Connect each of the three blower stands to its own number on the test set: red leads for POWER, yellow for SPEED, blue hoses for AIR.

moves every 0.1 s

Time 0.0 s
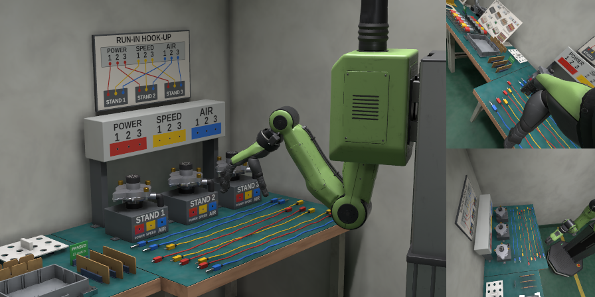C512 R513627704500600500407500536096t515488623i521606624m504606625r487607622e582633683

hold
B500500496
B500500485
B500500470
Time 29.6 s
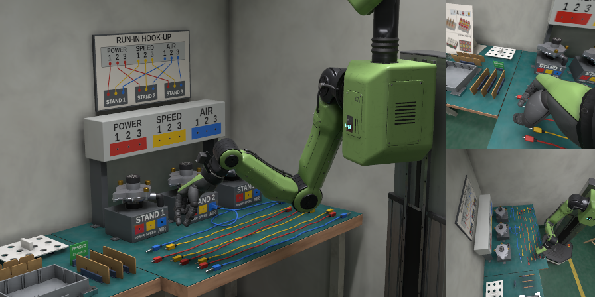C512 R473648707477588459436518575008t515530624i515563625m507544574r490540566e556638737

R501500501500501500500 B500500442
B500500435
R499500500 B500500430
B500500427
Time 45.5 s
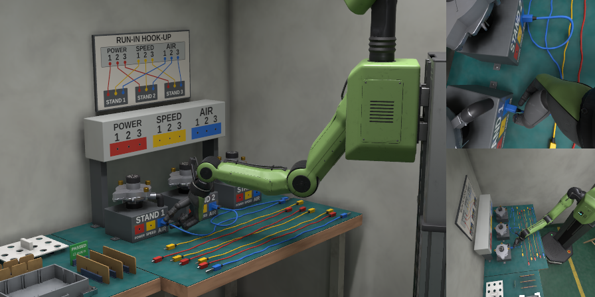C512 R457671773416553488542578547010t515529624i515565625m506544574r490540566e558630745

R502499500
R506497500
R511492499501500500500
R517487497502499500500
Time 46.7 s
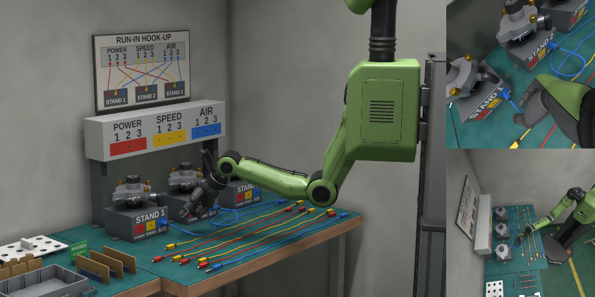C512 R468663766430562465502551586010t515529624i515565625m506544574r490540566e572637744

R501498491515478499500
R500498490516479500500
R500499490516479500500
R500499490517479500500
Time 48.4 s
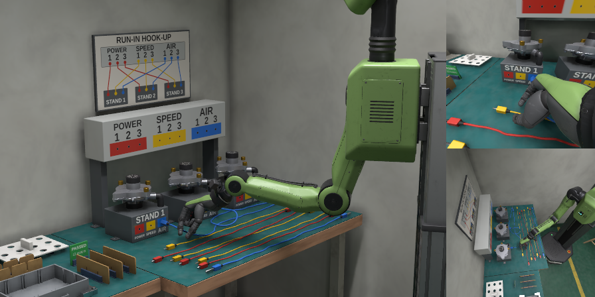C512 R470673751459585467434498575010t515529624i515565625m506544574r490540566e579640735

R498500499
R496501497499500500500
R492503495
R487505492498499501500
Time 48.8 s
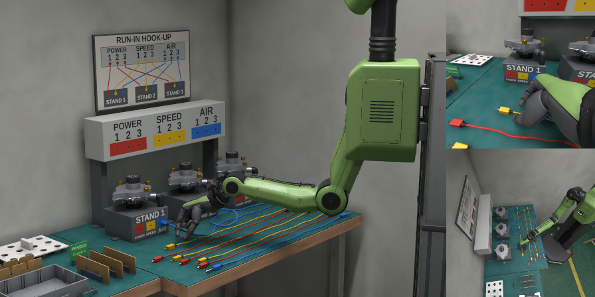C512 R467674749459584465434498575010t515529624i515565625m506544574r490540566e577640734

R486508490498499501500
R487510491498499501500
R489510493
R494509496
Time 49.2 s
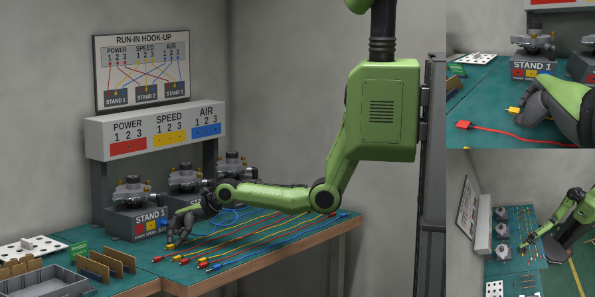C512 R462678746459583463433500574010t515529624i515565625m506544574r490540566e572639732

R497505498
R500502499500500500500
hold
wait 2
Rt500505500i501496500
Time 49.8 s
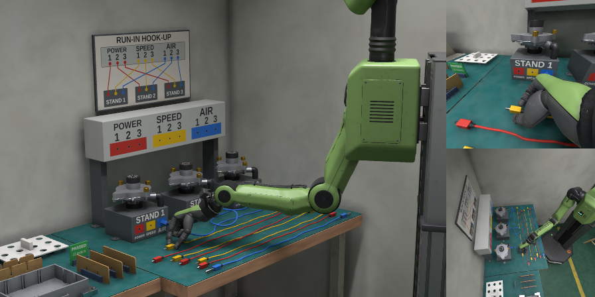C512 R462679745459583462432500574010t515529624i515565625m506544574r490540566e571638732

hold
Rt500505500i501495500
Rt500504500i500496500
Rt500504500i500496500
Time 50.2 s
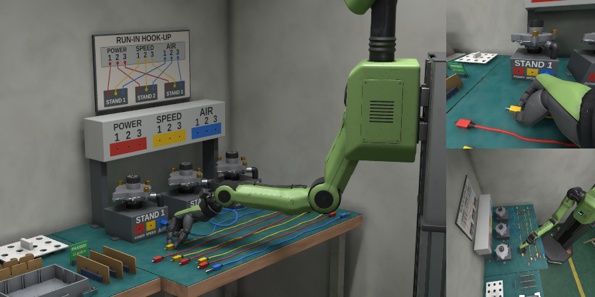C512 R462679745459583462432500574003t515534624i516560626m506544574r490540566e571638732

Rt500504498i500495498
Rt501515494i502485494m500500497r500500498
Rt503524489i505476489r500500497
Rt503527488i505475488m500500497r500500497
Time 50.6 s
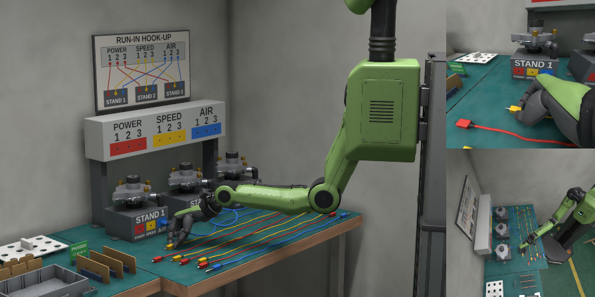C512 R462679745459583462432500574000t515536623i516558625m506544572r490540564e571638732

Rt503526489m500500497r500500497
R500496501t503525489m500500497r500500497
R501491502m500500497r500500497
R506484505500501500500m500500497r500500497
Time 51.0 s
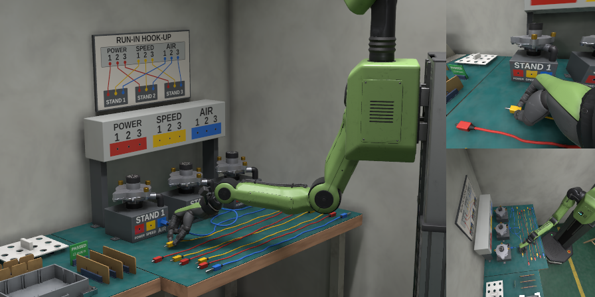C512 R462676746459583463433500574000t515537623i516558625m507544568r490540560e572638732

R513477509501502500500
R521473516500504499500m500500497r500501497
R530474524498509497500
R537476531495514495500m500500497
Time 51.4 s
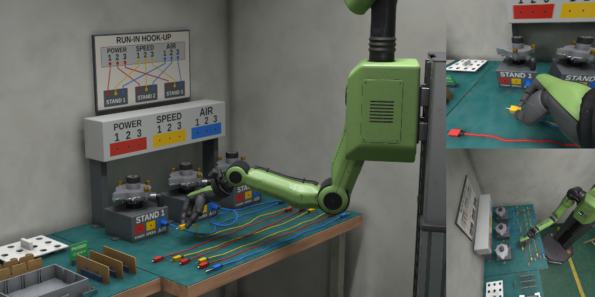C512 R471666753457584466439501579000t515537623i516558625m507544565r490541557e579640737

R542479533493519492500r500501499
R544482534492522491500
R545484535493524491500
R545487535494526492500m500501499r499501499
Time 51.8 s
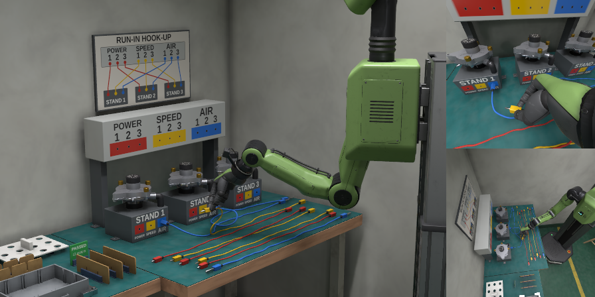C512 R490658769457585470467516593000t515537623i516558625m507544563r490542556e588640750

R545488534496527493500
R545490534498527494500
R544491534499527494500
R544492534501527495500
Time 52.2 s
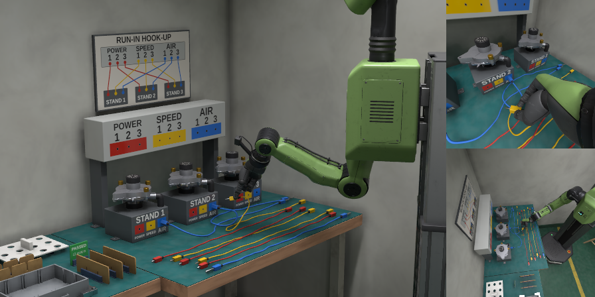C512 R511653786455588487514522597000t515537623i516558625m507545563r489543555e597636763

R545493534503527497500
R545493533505526498500
R543493532506525498500
R539494530507521497500
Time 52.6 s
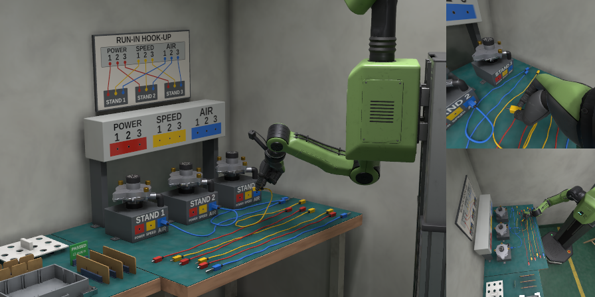C512 R528650799456589507546515588000t515537623i516558625m507545563r489543555e607629775

R533496526508514496500
R525497520507508496500
R517497513505505497500
R510498508503503498500
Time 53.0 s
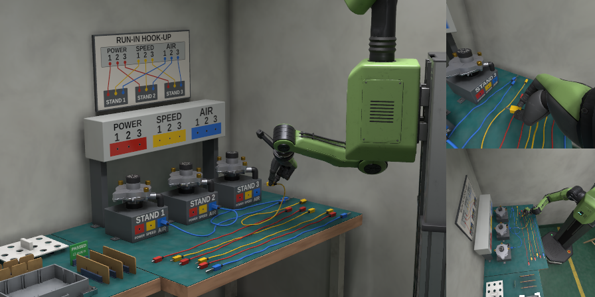C512 R539649809462590522559505581000t515537623i516558625m507545563r489543555e614622782

hold
R501500501
hold
hold
B500500503
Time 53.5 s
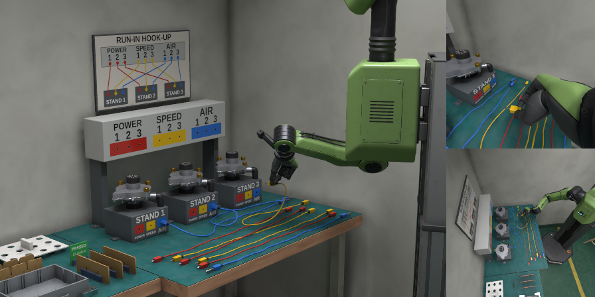C512 R540649810463590524560503580000t515537623i516558625m507545563r489543555e614621783

B500500514
B500500529
R499500499 B500500544
B500500555
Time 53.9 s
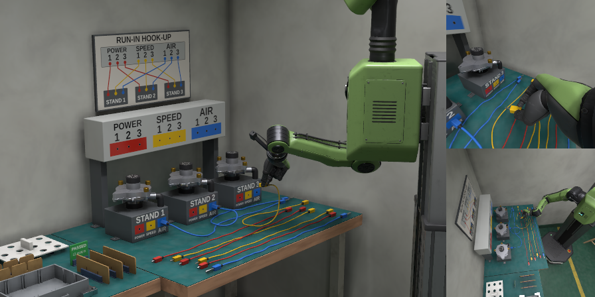C512 R533649805462590521555503584000t515537623i516558625m507545563r489543555e606621783

B500500564
R499500499 B500500569
R499500499500499500500 B500500571
B500500568
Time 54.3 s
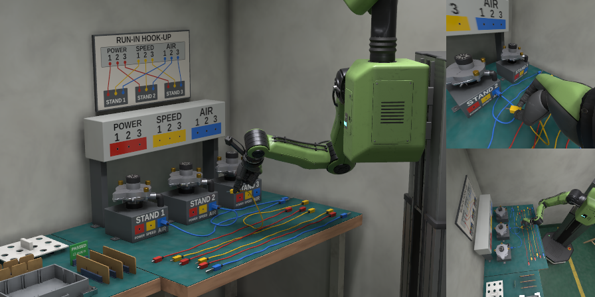C512 R507649784458590512534504594000t515537623i516558625m507545563r489543555e585622780

R500499500 B500500563
B500500554
B500500543
R501500500 B500500529
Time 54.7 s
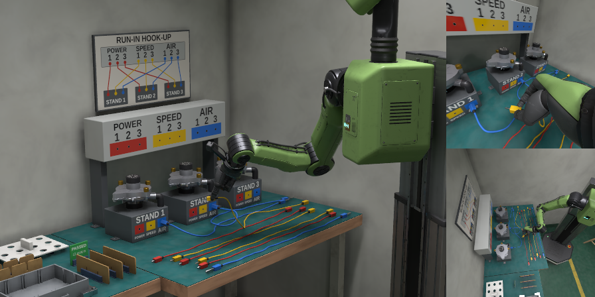C512 R491649766456590505517503598000t515537623i516558625m507545563r489543555e569621775

B500500514
R501500501500501500500
R501500501
hold
